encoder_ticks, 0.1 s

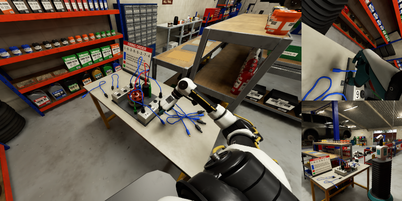R joints 11 58 110 95 -88 -74, 406 -347 129, 21 1 -98, -5 100 0, 17, tips 17 24 106, 17 70 107, 6 44 74, -10 40 66, -21 39 60. Torso joints 365. Base. Head -30 42. Camera 75 -47 652, 62 -37 -69, -50 -87 1
2172,2712,3295,3130,1046,1201,17,17,24,106,17,70,107,6,44,74,-10,40,66,-21,39,60,365,0,0,2048,1707,2527

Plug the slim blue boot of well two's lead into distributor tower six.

2176,2648,3276,3063,999,1136,15,17,25,106,17,68,107,6,44,73,-10,40,65,-21,39,59,365,0,0,2048,1707,2527
